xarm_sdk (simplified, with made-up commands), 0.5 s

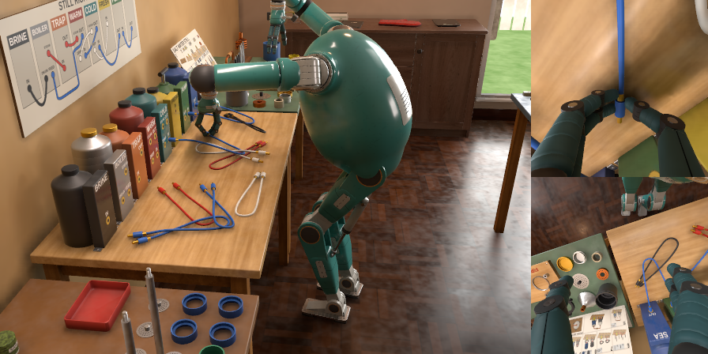R 327 -176 300, 0 0 -100, 0 100 0, 126, tips 0 -75 146, 12 74 147, -12 74 147. L 506 134 17, 8 2 -100, 57 82 6, 8, tips 0 15 145, 12 -9 145, -12 -12 146. Base. Camera -459 1879 821, 34 -82 -45, -93 -37 -2
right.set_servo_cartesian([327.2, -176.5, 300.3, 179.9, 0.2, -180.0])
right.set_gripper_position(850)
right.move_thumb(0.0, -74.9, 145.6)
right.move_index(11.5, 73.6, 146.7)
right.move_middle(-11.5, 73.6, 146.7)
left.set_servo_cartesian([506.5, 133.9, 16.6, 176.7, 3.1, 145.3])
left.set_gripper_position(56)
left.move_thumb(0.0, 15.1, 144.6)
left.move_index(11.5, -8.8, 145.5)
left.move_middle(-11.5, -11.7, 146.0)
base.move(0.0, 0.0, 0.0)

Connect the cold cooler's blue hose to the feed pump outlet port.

right.set_servo_cartesian([327.2, -176.3, 300.5, 179.9, 0.2, -180.0])
left.set_servo_cartesian([503.0, 133.1, 33.6, 176.7, 3.1, 145.9])
left.set_gripper_position(0)
left.move_thumb(0.0, -8.2, 132.5)
left.move_index(11.5, 8.3, 137.4)
left.move_middle(-11.5, 7.3, 137.1)
